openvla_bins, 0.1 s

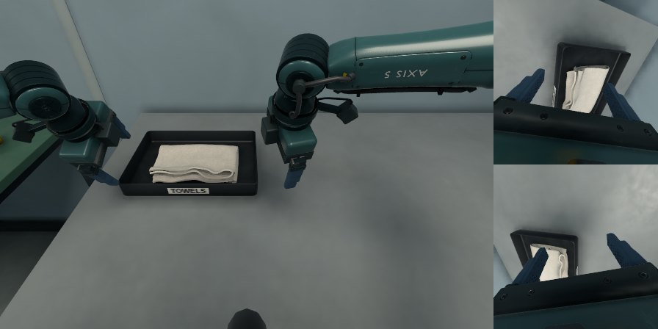R 70 -10 483, -1 54 84, 22 82 -53, 100. L -275 -16 517, 3 39 92, 3 -92 39, 100. Base. Head 0 40. Camera 1254, 0 -77 -64

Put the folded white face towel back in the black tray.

142 129 124 123 124 122 231 125 128 125 127 129 128 231 128 128 128 128 128
